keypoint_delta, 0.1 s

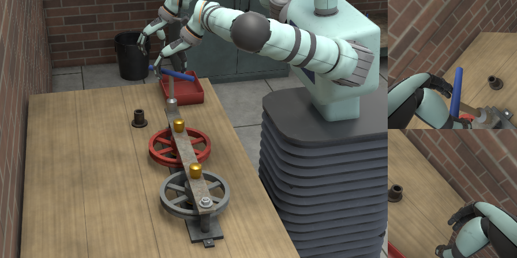R -133 798 1744, 0 100 0, -98 0 -21, 39, tips 13 13 104, 18 65 105, 3 65 105. L -61 751 1486, 0 100 0, 99 0 16, 52, tips 13 -8 105, 18 -72 106, 3 -74 106. Base. Camera 970, 0 53 85, 100 0 0

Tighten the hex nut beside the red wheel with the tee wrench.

R500500500495500500504500502t500500500i501500500m500500500 L499500498515501476487501528t500508500i500493500m500495500 B500500500
